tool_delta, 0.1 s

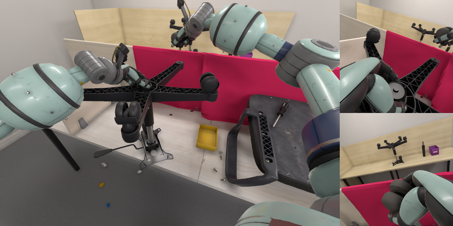R 26 160 718, -63 67 39, 52 -1 85, 27, tips 16 30 122, 23 80 126, 5 64 123, -10 44 56. L -94 251 496, 66 69 30, 41 1 -91, 39, tips 17 -21 124, 24 -73 126, 8 -77 124, -11 -43 56. Camera 645, 0 63 78, 100 -1 0

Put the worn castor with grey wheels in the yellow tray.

R491502502499499500485t501535484i499487499m500486495r500500500 L497498502499500499485t503467489i498517496m498516496r500500500
